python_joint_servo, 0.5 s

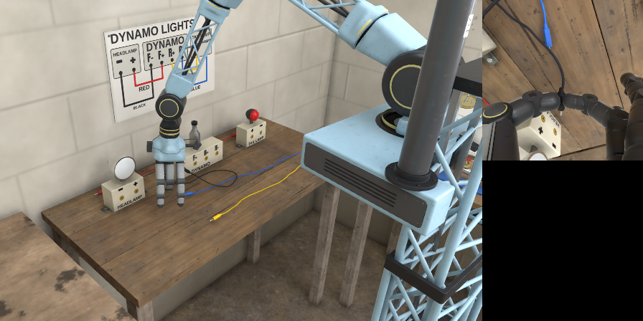R joints -10 60 17 101 -33 19 -108, 671 286 926, 4 10 -99, -92 39 0, 3, tips 0 -16 156, 30 95 176, 0 10 159, -30 95 176. Torso joints 753. Base. Camera -368 865 1692, 66 -56 -50, -64 -77 3
arm.servo_j([-0.171, 1.054, 0.303, 1.756, -0.571, 0.327, -1.889])
arm.gripper.move(0.003)
arm.move_thumb(0.000, -0.016, 0.156)
arm.move_index(0.030, 0.095, 0.176)
arm.move_middle(0.000, 0.010, 0.159)
arm.move_ring(-0.030, 0.095, 0.176)
torso.move(0.753)
base.move(0.000, 0.000, 0.000)

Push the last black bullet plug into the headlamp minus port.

arm.servo_j([-0.511, 1.027, 0.058, 1.744, -0.270, 0.267, -1.334])
arm.gripper.move(0.000)
arm.move_thumb(0.000, 0.000, 0.147)
arm.move_middle(0.000, -0.016, 0.140)
